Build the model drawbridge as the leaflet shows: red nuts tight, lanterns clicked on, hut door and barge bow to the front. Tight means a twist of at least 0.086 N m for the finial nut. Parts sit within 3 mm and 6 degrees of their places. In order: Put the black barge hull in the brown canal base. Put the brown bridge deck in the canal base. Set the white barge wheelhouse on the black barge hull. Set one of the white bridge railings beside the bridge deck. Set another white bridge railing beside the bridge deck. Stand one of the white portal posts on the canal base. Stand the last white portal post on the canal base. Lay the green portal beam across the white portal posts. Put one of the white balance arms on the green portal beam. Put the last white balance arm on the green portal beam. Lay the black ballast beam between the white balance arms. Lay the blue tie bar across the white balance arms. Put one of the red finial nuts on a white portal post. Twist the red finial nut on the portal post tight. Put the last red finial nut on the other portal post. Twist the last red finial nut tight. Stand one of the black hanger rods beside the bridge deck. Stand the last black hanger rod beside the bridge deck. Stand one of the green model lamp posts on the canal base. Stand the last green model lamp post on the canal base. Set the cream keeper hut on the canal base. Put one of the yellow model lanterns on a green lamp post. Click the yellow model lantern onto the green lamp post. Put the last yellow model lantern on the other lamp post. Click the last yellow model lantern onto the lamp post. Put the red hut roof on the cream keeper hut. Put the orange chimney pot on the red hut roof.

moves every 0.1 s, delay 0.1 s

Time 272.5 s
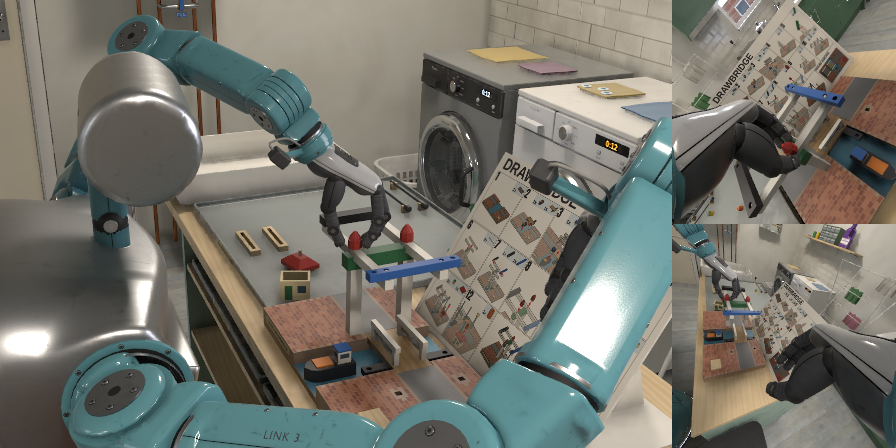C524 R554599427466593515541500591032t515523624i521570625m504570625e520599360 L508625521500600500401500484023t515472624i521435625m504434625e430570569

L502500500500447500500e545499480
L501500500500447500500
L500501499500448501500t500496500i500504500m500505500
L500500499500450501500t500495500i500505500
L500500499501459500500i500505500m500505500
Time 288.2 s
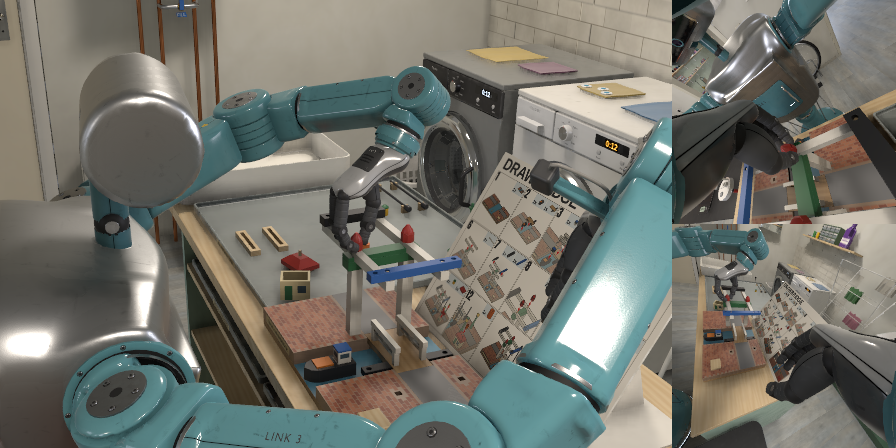C524 R554599427466593515541500591032t515523624i521570625m504570625e520599360 L509625521500600499582501557011t515466624i521441625m504441625e469593558

L501500502501540499500e499447448
L501500501501540499500t500490497i499507498m500503498e499462453
L500500501501525500500t500497499i500502499m500501499
L500499501501509500500t500501500i500499500m500499500e499493490
Lt500501500i500499500m500499500
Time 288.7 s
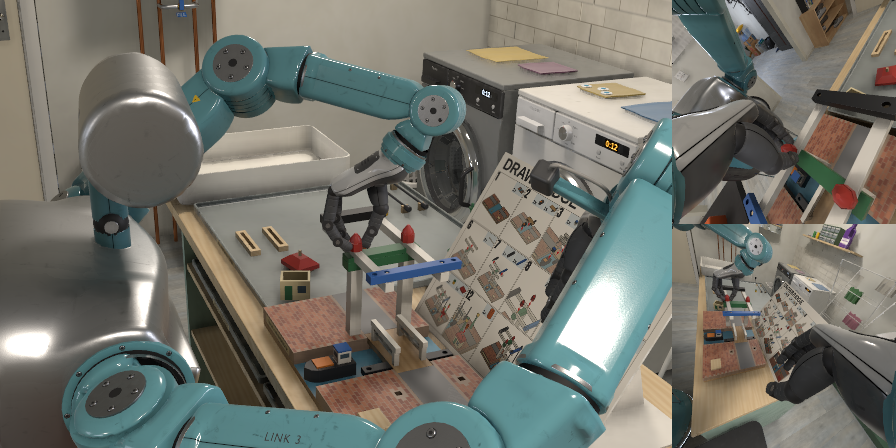C524 R554599426466593516541500591032t515523624i521570625m504570625e520599360 L509625521500600500600500497012t515467624i521441625m503441625e469571537

Lt500502500i500498500m500498500
Lt500502500i500498500m500497500
Lt500503500i500497500m500496500
Lt500502500
Li500498500m500497500
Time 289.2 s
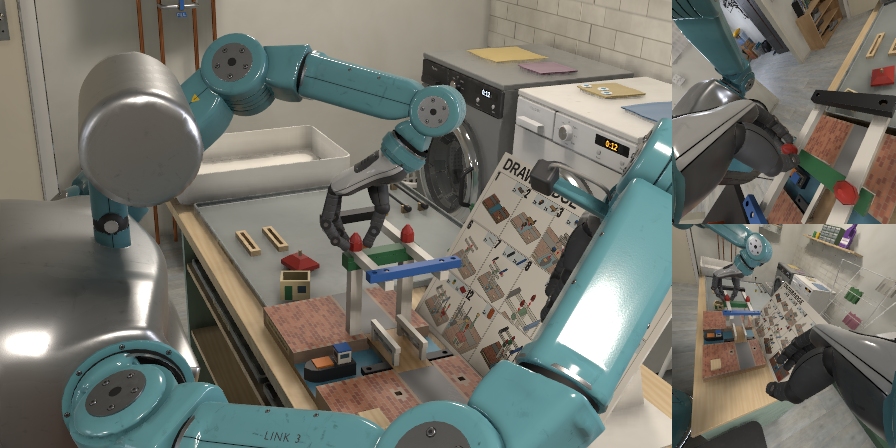C524 R554599427466593515541500591032t515523624i521570625m504570625e520599360 L509625521500600500600500495018t515470624i521437625m503437625e468570536

Li500498500
L500500500500492500500m501499500
L500500500500477500500e500511518
L499501501500463500500e496517532
L499501502500454500500t500501500e489520541
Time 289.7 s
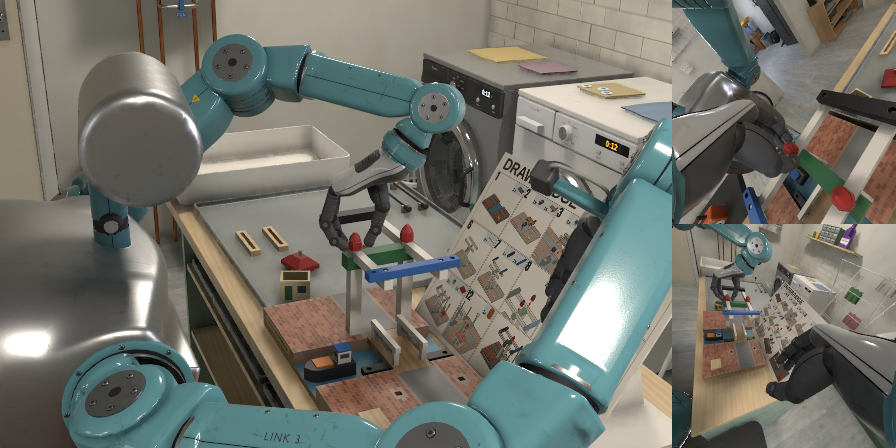C524 R554599426466593516541500591032t515523624i521570625m504570625e520599360 L509625521500600500599500511022t515471624i521435625m504435625e468572539

L499500500500449500500e482521545
L499500500499447500500e476522547
L499500500499447500500e469523546
L499500500499447500500e467524542
L499500500500447500500e464518535
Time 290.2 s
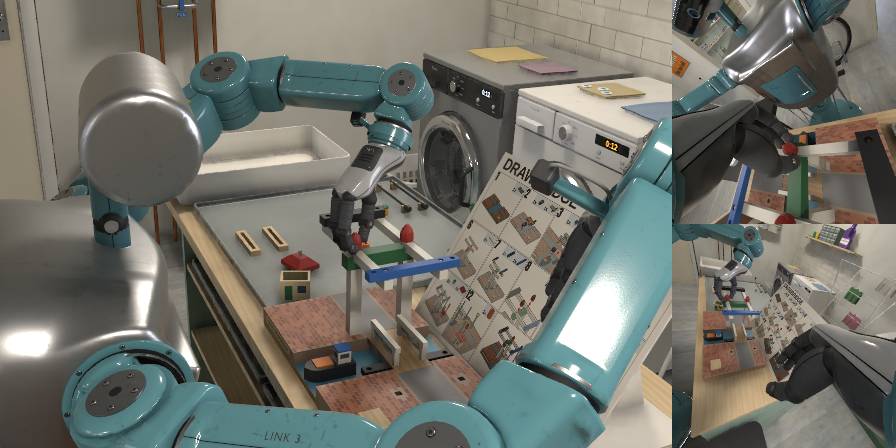C524 R554599427466593516541500591032t515523624i521570625m504570625e520599360 L509625521500600501550499587023t515472624i521435625m504435625e459583563

L499499500500447500500
L499499499499447499500e456494518
L499500499499448499500
L500500499500448499500e461480502
L500500499500449499500
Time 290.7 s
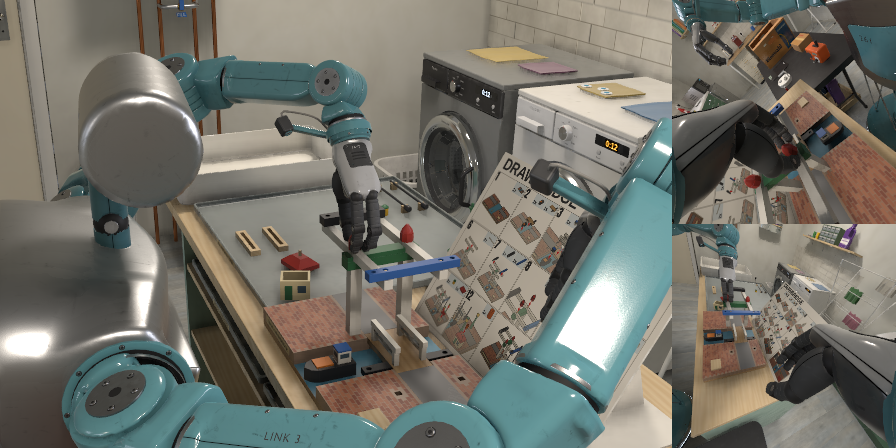C524 R554599427466593516541500591032t515523624i521570625m504570625e520599360 L508625521499600500455499589023t515472624i521435625m504435625e438585576

L500500499500451499500e474467485
L500500500500455500500e484469482
L499500500500457500500e495479485
L500501499500455500500e508487488
L501500499500453499500e520491488
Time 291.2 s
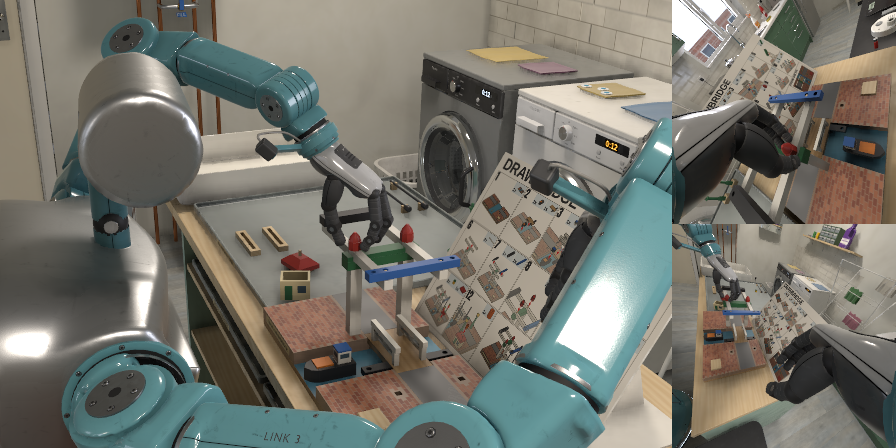C524 R554599426466593516541500591032t515523624i521570625m504570625e520599360 L508625521499600500402499521023t515472624i521435625m504435625e427571570

L501499499500450499500e531493485
L501499500500448500500e541497482
L502500500500447500500e546501479
L501501499500447500500m500501500
L500501499500449500500t500496500i500504500m500505500
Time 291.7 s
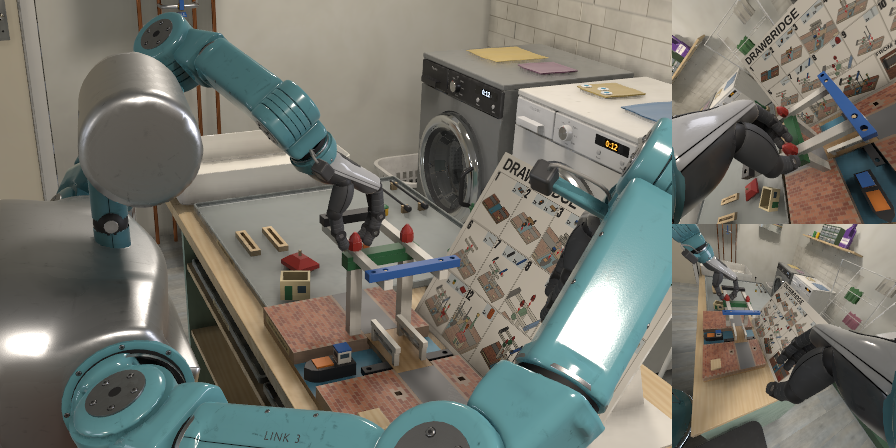C524 R554599427466593515541500591032t515523624i521570625m504570625e520599360 L509625521500600500425500434023t515472624i521435625m504435625e444568561

L500500499500451501500
L500501500500466501500i500505500m500505500
L500501500501486500500t500497500i500505500m500505500
Lt500500501i500505500m499500500
Lt500498499i499502499m500501499
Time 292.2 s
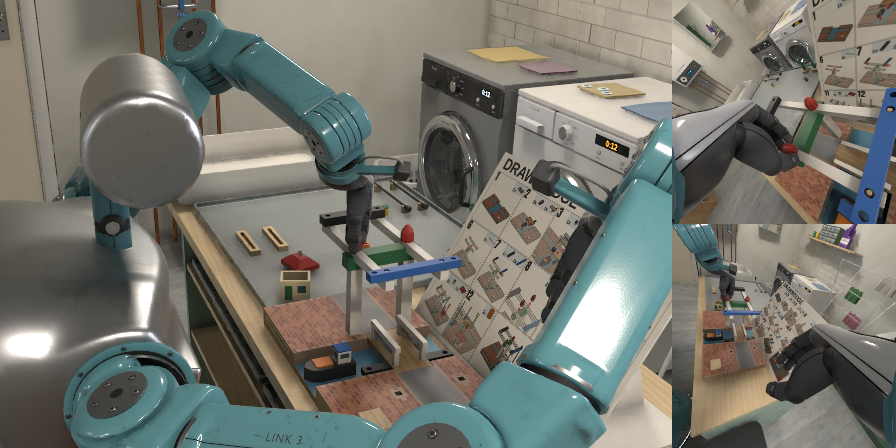C524 R554599427466593515541500591032t515523624i521570625m504570625e520599361 L509625521500600500485500401014t515469624i522439626m504440626e455565547

L500501500500511501500t501491497i499504498m500502498
L500501500500526501500t501487496i499506497m500504498
L499500500500538500500t500491497i500506498m500503499e480506527
L499500500499546500500t500491498i500507498
L499500500499550500500t500490497i500508498m501504499
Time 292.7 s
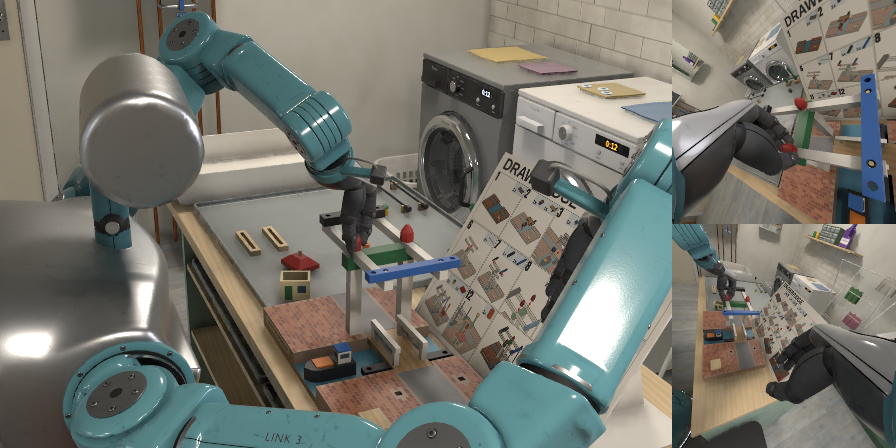C524 R554599427466593516541500591032t515523624i521570625m504570625e520599360 L509625521500600501453500412012t516467624i521440625m504440625e451566554

L499500500500551500500t500488496i499509497e470525539
L499500500500551500500t500487496m500505498
L499500500500551500500m500505498
L500501501499550500500t501487496e480533526
L500500501499550500500
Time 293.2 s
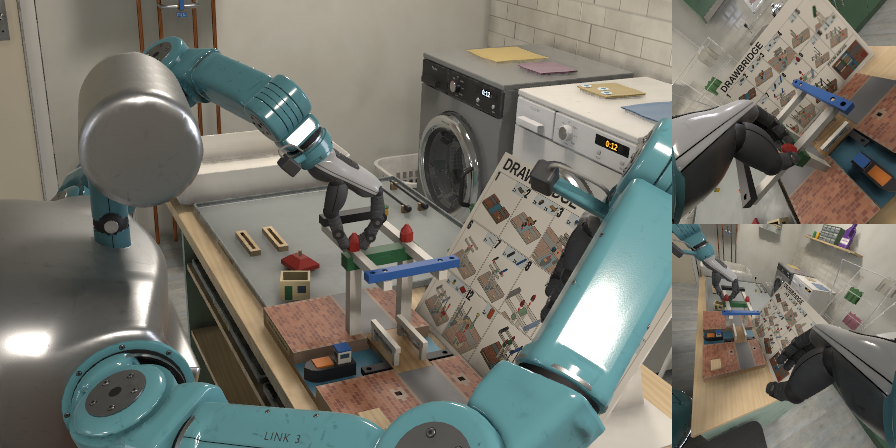C524 R554599427466593516541500591032t515523624i521570625m504570625e520599360 L508625520500600501401500488011t515467624i521441625m504441625e437581574

L500500501500551500500
L500500501500551500500
L500500501500551500500e515517502
L500500501500551500500
L501500501500551500500
